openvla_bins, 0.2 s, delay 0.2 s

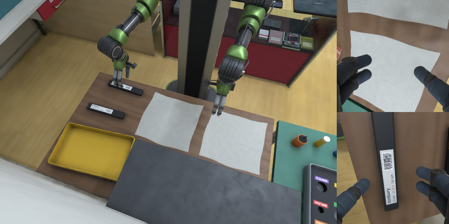R -233 -166 1042, -6 67 74, -33 69 -65, 64, tips 0 -41 146, 12 40 147, -12 40 147. L 220 -21 904, -9 78 62, 28 -58 77, 60, tips 0 39 146, 12 -38 146, -12 -38 146. Base. Camera 902, -2 -48 -88

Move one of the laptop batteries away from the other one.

131 120 132 128 128 128 132 128 128 128 128 128 128 128 128 128 131 120 132 128 128 128 122 128 128 128 128 128 128 128 128 128 137 128 128
